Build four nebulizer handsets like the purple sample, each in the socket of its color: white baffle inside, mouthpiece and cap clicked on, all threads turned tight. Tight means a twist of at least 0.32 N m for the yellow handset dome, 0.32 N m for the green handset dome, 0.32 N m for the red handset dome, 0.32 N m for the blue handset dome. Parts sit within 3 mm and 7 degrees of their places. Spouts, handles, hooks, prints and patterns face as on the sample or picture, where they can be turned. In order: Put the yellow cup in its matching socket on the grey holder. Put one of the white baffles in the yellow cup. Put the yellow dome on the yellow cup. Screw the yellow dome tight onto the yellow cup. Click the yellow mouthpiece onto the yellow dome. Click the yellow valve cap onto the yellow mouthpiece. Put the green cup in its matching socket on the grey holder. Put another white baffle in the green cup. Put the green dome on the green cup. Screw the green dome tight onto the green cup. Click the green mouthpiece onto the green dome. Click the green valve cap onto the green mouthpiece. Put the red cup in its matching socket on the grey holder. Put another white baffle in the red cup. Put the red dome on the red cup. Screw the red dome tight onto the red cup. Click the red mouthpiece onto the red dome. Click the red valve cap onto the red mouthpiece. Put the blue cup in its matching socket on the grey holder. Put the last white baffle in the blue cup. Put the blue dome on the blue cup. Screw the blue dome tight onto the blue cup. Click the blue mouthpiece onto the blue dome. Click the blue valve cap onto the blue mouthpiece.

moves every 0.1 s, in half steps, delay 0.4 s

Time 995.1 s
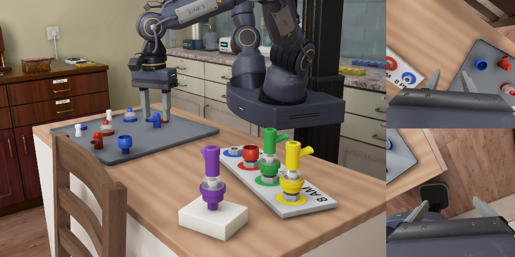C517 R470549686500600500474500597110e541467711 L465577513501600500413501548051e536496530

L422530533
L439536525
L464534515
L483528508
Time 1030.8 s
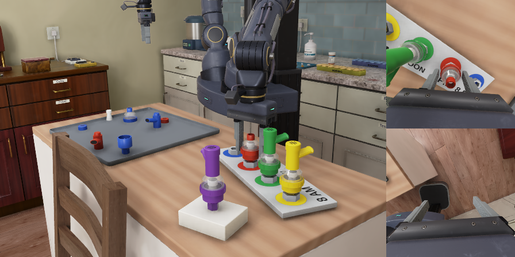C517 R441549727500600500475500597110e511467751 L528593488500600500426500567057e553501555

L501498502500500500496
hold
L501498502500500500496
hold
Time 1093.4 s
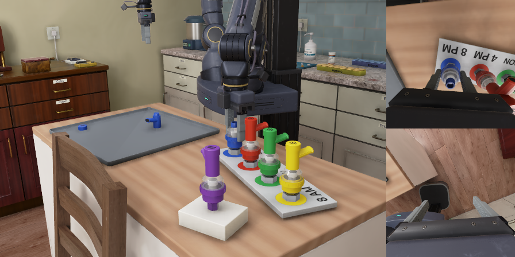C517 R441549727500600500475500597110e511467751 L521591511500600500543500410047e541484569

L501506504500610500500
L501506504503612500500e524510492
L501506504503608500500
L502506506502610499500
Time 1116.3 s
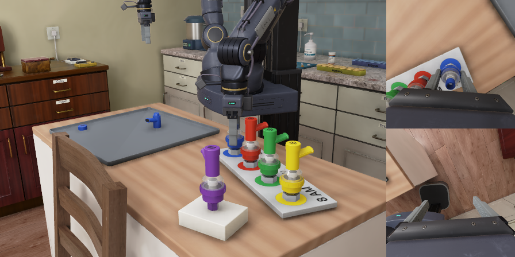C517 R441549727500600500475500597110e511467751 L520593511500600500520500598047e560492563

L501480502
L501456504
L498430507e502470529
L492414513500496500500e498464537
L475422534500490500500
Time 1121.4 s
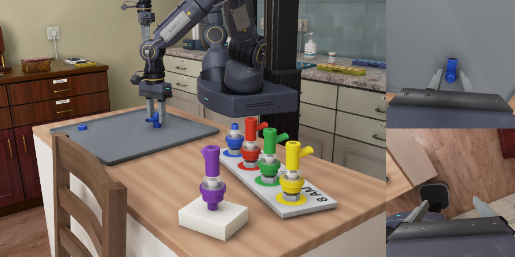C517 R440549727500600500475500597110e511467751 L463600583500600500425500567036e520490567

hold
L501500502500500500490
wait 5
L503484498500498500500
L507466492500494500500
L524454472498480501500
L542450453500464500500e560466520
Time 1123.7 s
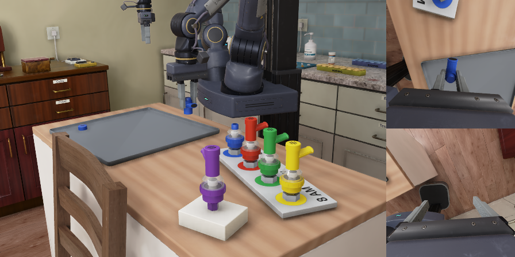C517 R440549727500600500475500597110e511467751 L493578545500600500419500441024e545474583

L563484425499418498500e508512481
L560488427499422498500
L555492433500430500500
L546500448498442501500
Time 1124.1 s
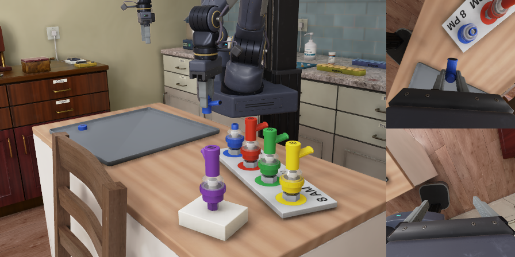C517 R440549727500600500475500597110e511467751 L507574528500600501469501405024e546474582

L535506463497458500500
L520512480499476498500
L507508492
L502502499500498500500
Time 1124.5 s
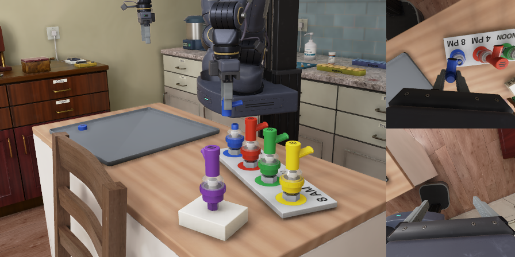C517 R441549727500600500475500597110e511467751 L518572514500600500522501402024e546478577

hold
hold
hold
hold
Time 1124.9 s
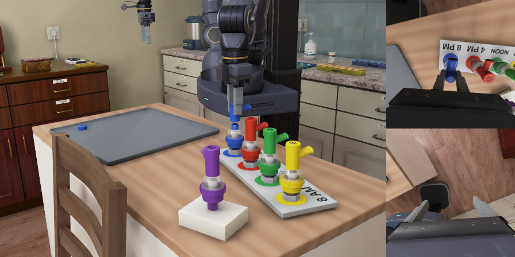C517 R441549727500600500475500597110e511467751 L521574510500600500533500406024e546479575

L501498504
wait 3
L500506500500498500500
L500514500500496500500
L501518502
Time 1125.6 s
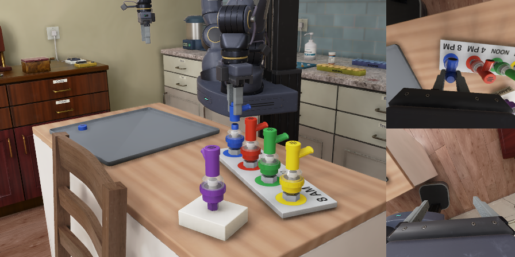C517 R441549727500600500475500597110e511467751 L521574511500600500533500406024e546479575

L501520502
L501520502
L501522502
L501522502
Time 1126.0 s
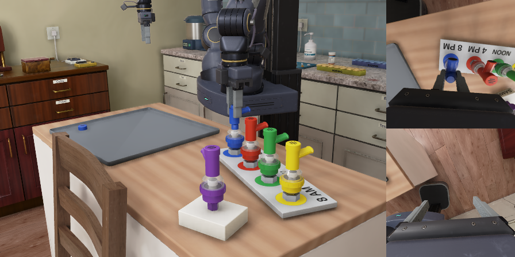C517 R441549727500600500475500597110e511467751 L521577511500600500535500406024e546480574

L500522503
hold
hold
hold
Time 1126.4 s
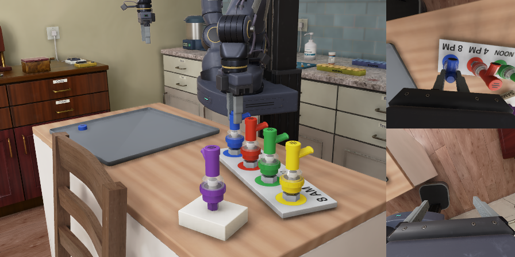C517 R441549727500600500475500597110e511467751 L521580511500600500535500406024e545481573

L501528502
L501532502
L501538502
L501540502
L500532503
L500520503
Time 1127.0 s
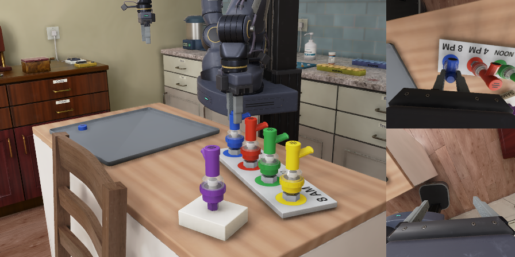C517 R441549728500600500475500597110e511467751 L521580511500600500535500406024e545481572

L501512502
L501506502
hold
hold
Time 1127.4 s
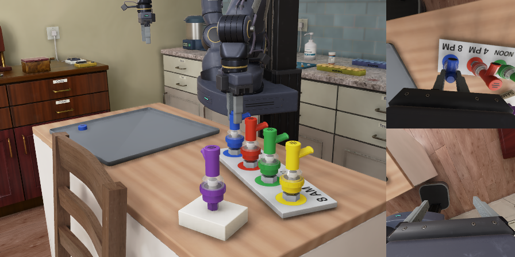C517 R441550728500600500475500597110e511467751 L521580511500600499535499406024e545481573

hold
L500506503500500500512
hold
hold
hold
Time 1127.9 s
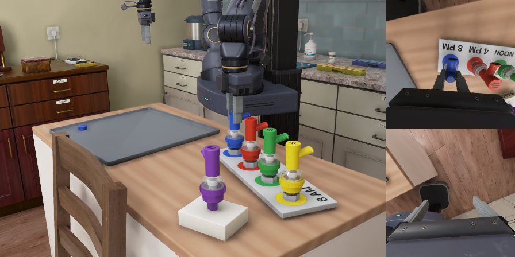C517 R441549727500600500475500597110e511467751 L521580510500600500535500406024e545481573

hold
hold
L502478503500500500506
L500456503
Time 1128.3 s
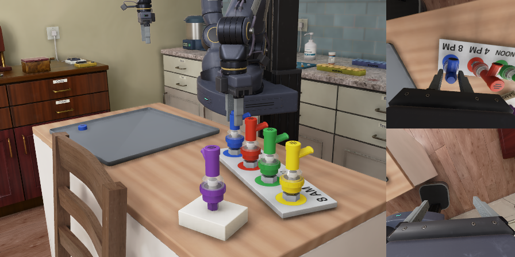C517 R441549727500600500475500597110e511467751 L520581511500600500535500406036e545481573

L489440508498504501500
L473434518500508500500
L448446534500516500500e502484523
L422464549500526500500
L412484556500538500500
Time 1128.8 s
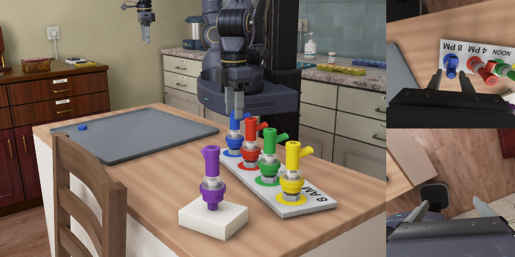C517 R441549727500600500475500597110e511467751 L519573511500600500534500406042e545478576

L411496558501546502500
L409504556501552502500
L409508556500556500500
L409512556500556500500
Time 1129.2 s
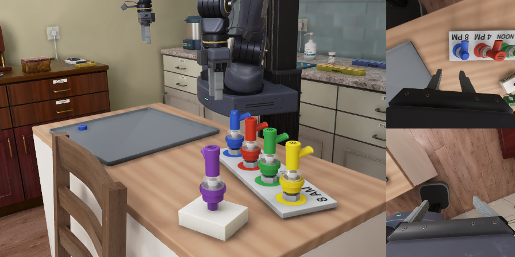C517 R441549727500600500475500597110e511467751 L504565521500600500514499401042e545475580

L413512554500556500500
L411514555501558502500
L412516556501556502500e463524471
L411518558500558500500e455530471
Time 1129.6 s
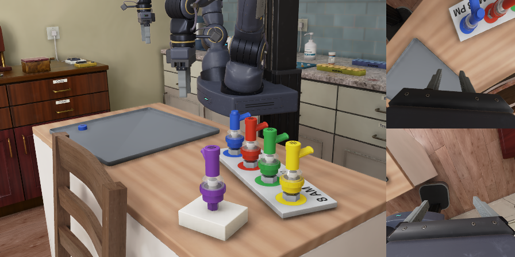C517 R440549727500600500475500597110e511467751 L484566533500600500473500404042e540477578

L411518555498558501500e448532474
L413518554500556500500
L411518555501556502500
L414522555501556502500
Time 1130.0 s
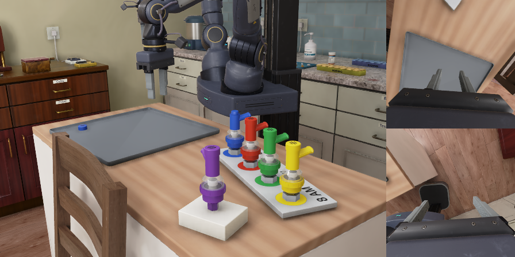C517 R440549727500600500475500597110e511467751 L463570545500600500434500425042e531482572

L414522555498556501500
L413522554498558501500
L414524552500556500500
L414526552501556502500e424558505
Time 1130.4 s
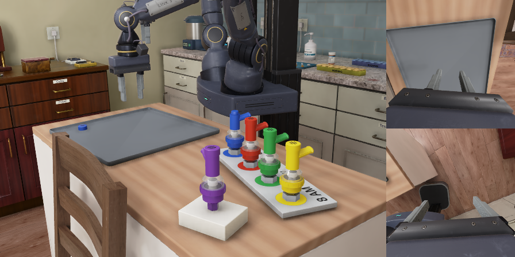C517 R440549727500600500475500597110e511467751 L444575557500600501408501460042e517490568

L414528555501556502500e421560512
L416532551498554501500e421560525
L416538551498552501500
L429540546500540500500
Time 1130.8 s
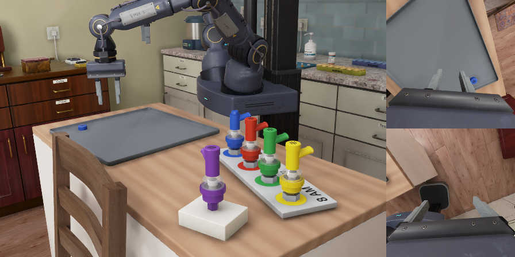C517 R440549727500600500475500597110e511467751 L424581568500600500400500503042e499502569

L443540538500530503500
L466538521500520503500
L483532510500512500500
L495516504500506500500
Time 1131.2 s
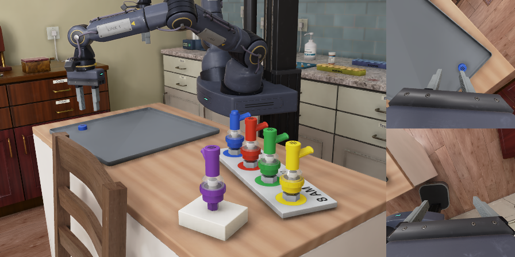C517 R440549727500600500475500597110e512467752 L406589579501600500408501540042e482515576

hold
L503498500
hold
hold
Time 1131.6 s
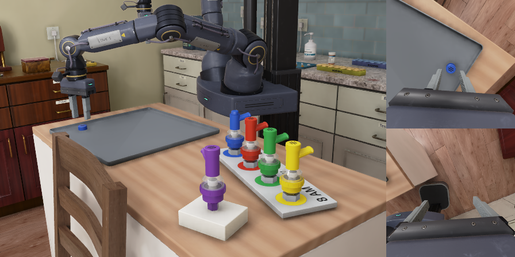C517 R440549727500600500475500597110e512467752 L400596583501600500413500550042e477521579

hold
L502498499
L503498498
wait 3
L503520500
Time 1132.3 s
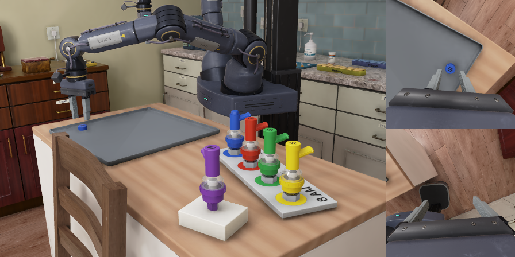C517 R440549727500600500475500597110e512467751 L400596582500600500413500550042e477521579

L502538503
L503540500
L502528499
L503516500
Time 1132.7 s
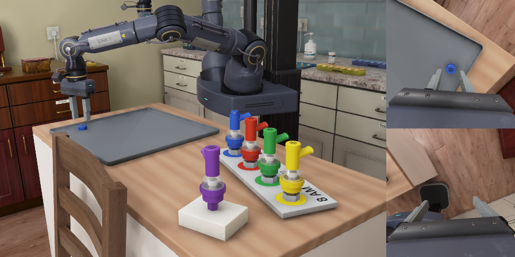C517 R440549727500600500475500597110e512467751 L400597582500600500413500550042e477521579

hold
hold
hold
L501498502500500500479
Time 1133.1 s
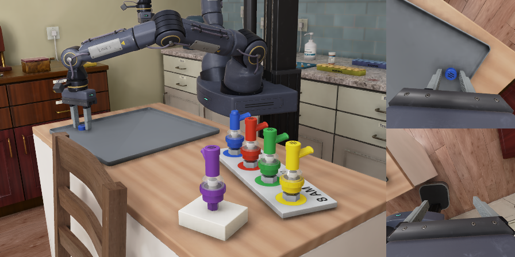C517 R440549727500600500475500597110e512467751 L401604582500600500413500550042e476525579

hold
hold
L502498499
hold
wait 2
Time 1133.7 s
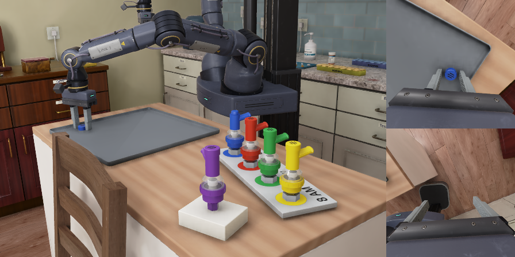C517 R440549727500600500475500597110e512467751 L400604583500600500413500550037e476525579

hold
L508480497498500501490
L518462491e518478484
L545450476501502502500
L568450461
L584452452502502499500
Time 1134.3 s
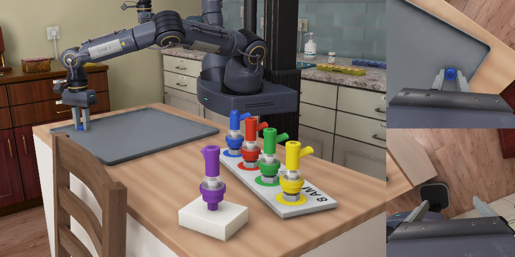C517 R440549727500600500475500597110e512467751 L401604582500600500413500550028e477523578

L590456450500504497500
L591462448499506498500
L591464448500506500500
L590466447502506499500e585462476
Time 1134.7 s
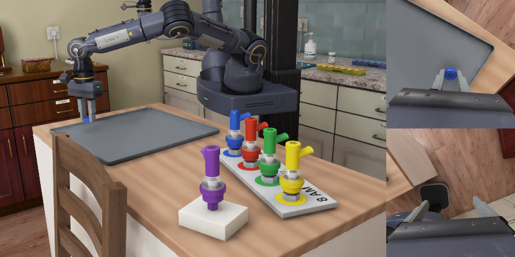C517 R440549727500600500475500597110e511467751 L411594576499600500414499550028e490512570

L592466446502506499500e584464482
L593468444500506500500e583462490
L593468447500506500500e582462499
L593470447499506498500e578464507
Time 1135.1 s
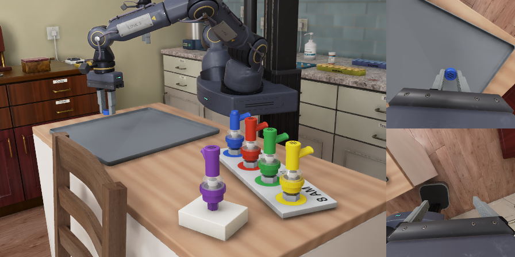C517 R441549727500600500475500597110e511467751 L433585563500600500416500555028e508501563

L593470447499506498500e574466512
L593470447500506500500
L595470446502506499500
L591472448502506499500
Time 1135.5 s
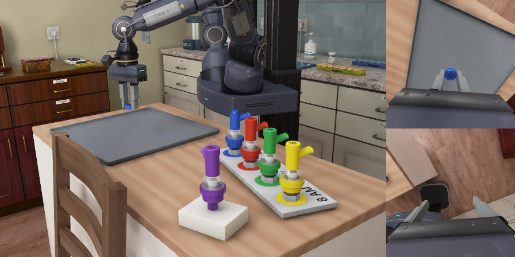C517 R441549727500600500475500597110e511467751 L451579552499600500418499558028e527493563

L592474446499506498500
L592476446499506498500
L595476446500504500500
L593478447500504500500
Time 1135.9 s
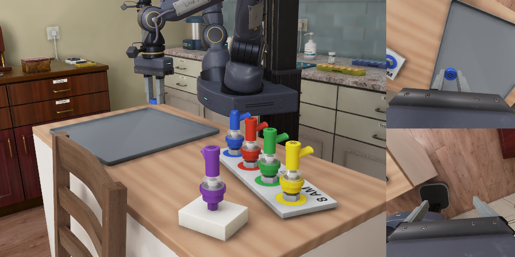C517 R441549727500600500475500597110e511467751 L471572540500600500421500562028e541485568

L595480446500506500500e533490517
L593486447500506500500e530496510
L593490447499506498500e525498506
L585500450499504498500
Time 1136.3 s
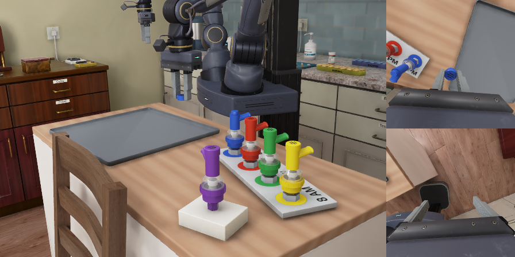C517 R440549727500600500475500597110e511467751 L492567528500600500424500565028e550480574

L573512460500502500500
L550520473500502500500
L526524485
L510516497
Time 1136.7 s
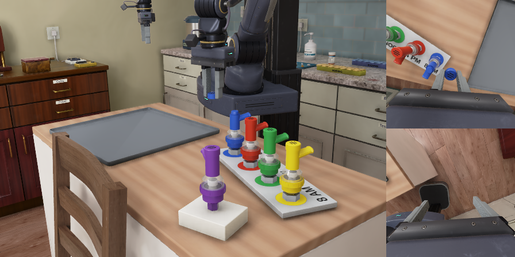C517 R441549727500600500475500597110e511467751 L512565516500600500427500568028e556480575

hold
L501498502
hold
L501500502
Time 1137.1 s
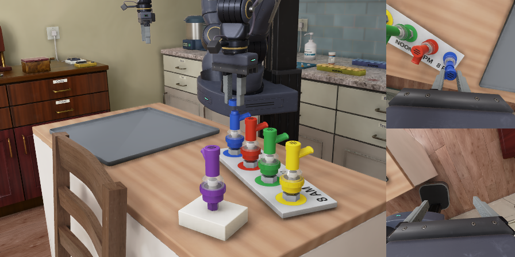C517 R441549727500600500475500597110e511467751 L521570510500600501427499569028e558482573

L498508501
L497516500500502500500
L498520501
L501518502
L501518502
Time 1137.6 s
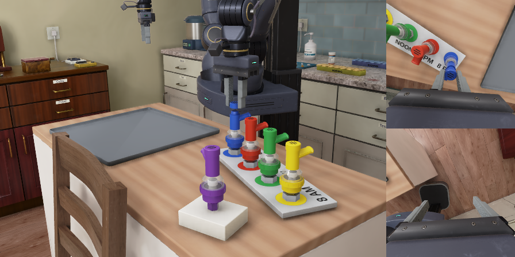C517 R441549727500600500475500597110e511467751 L521570510500600500427500569028e558483573

L501520502
L501522502500500500500
hold
hold
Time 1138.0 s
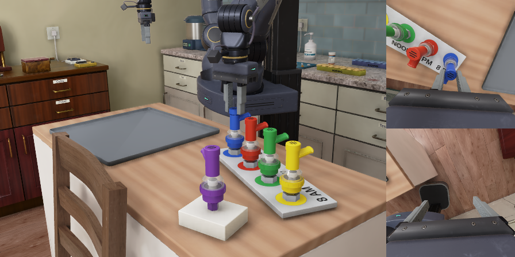C517 R441549727500600500475500597110e511467751 L521574510500600500428500569028e558484571

L502530503
L502536503
L503542500
L503544500
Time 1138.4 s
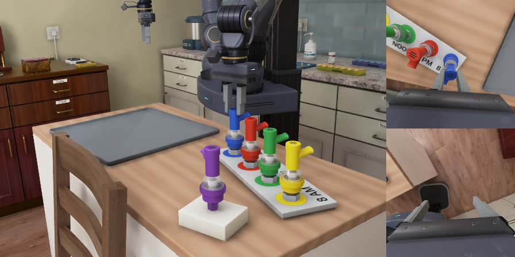C517 R441550728500600500475500597110e511467751 L520574510500600499428501570028e558484571

L504532502
L504516502
L504508502
L502502503
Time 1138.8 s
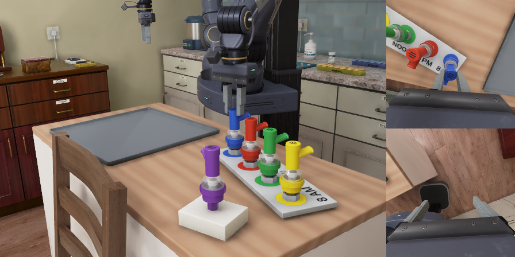C517 R441550728500600500475500597110e511467751 L520575510500600498428501570029e558484571

L504500505
hold
hold
hold
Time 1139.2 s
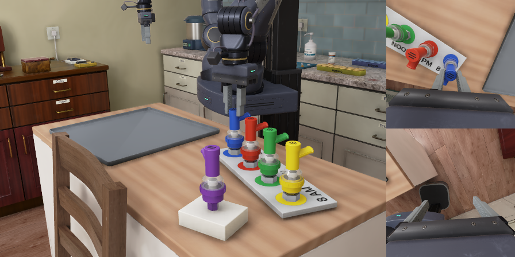C517 R441549727500600500475500597110e511467751 L520575510500600500428500570028e558484571

L502500503502500499512
hold
hold
hold
L501500502500500500500
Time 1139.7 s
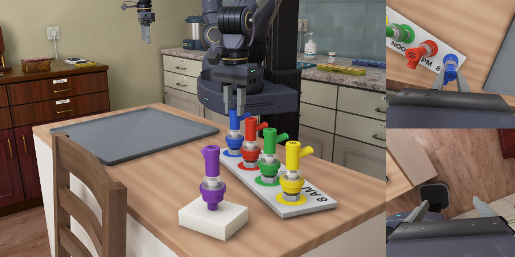C517 R441549727500600500475500597110e511467751 L520575510500600500428500570028e558484571

hold
hold
hold
hold
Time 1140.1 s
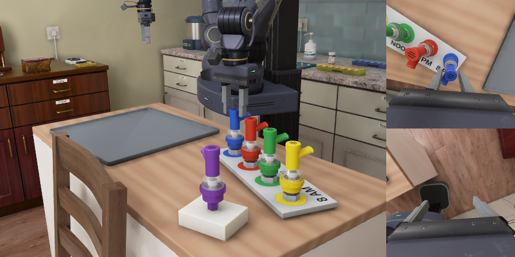C517 R441549727500600500475500597110e511467751 L521575510500600500428500569040e558484571

hold
hold
hold
L501478502e505496506
L502462503
L504470502
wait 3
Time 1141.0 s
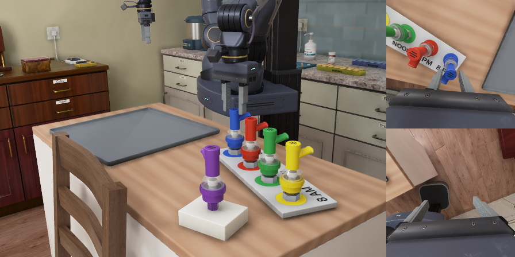C517 R441549727500600500475500597110e511467751 L521571510500600500428500570040e558483573

hold
L500498503500500500472
hold
hold
hold
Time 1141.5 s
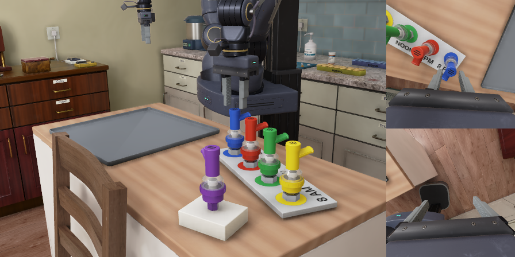C517 R441549727500600500475500597110e511467751 L521570510500600500428500569040e558482573

hold
hold
hold
hold
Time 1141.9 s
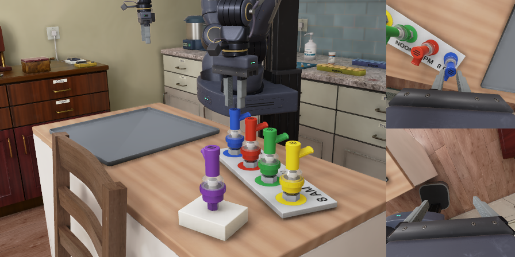C517 R441549727500600500475500597110e511467751 L521570510500600500428500569014e558482573

L502512503
L502524503
L501518502
hold
hold
